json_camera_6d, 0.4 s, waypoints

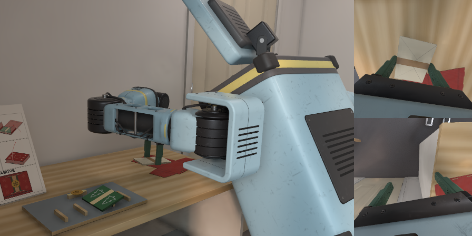R 245 60 1470, -3 98 19, -56 14 -82, 110. L -89 147 1268, -8 99 12, -51 -15 85, 81. Base. Camera 450, 4 -98 -18
{"right": {"position": [0.245, 0.060, 1.470], "rotation": [0.829, 0.132, -0.544, -0.559, 0.137, -0.818], "gripper": 0.110}, "left": {"position": [-0.089, 0.147, 1.268], "rotation": [-0.858, -0.005, -0.513, -0.507, -0.148, 0.849], "gripper": 0.081}, "base": [0.000, 0.000, 0.000]}

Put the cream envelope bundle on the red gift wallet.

{"right": {"position": [0.245, 0.060, 1.470], "rotation": [0.829, 0.132, -0.544, -0.559, 0.136, -0.818], "gripper": 0.110}, "left": {"position": [-0.015, 0.136, 1.365], "rotation": [-0.565, 0.108, -0.818, -0.824, -0.138, 0.550], "gripper": 0.071}, "base": [0.000, 0.000, 0.000]}
